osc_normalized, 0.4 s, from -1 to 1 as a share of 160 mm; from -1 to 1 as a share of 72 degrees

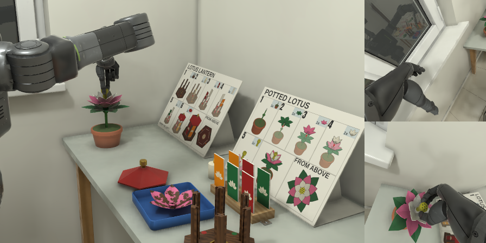R 637 -270 216, -1 -1 -100, 100 4 -1, 23, tips 15 28 125, 24 66 126, 6 67 125, -10 40 61, -22 40 56. L 411 236 356, 0 0 -100, -100 0 0, 96, tips 15 12 123, 21 -106 124, 4 -106 125, -13 -107 122, -28 -104 102. Camera -967 -557 591, 95 0 -30, 0 -100 0

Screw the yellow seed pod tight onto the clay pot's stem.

[-0.003, 0.002, 0.001, -0.001, -0.001, -0.174, 0.89, 0.004, 0.082, -0.031, -0.004, -0.024, -0.016, -0.003, -0.024, -0.015, 0.000, 0.003, -0.018, 0.002, 0.003, -0.011, 0.000, 0.000, 0.000, 0.000, 0.000, 0.000, -1.00, 0.000, 0.000, 0.000, 0.000, 0.000, 0.000, 0.000, 0.000, 0.000, 0.000, 0.000, 0.000, 0.000, 0.000, 0.000]
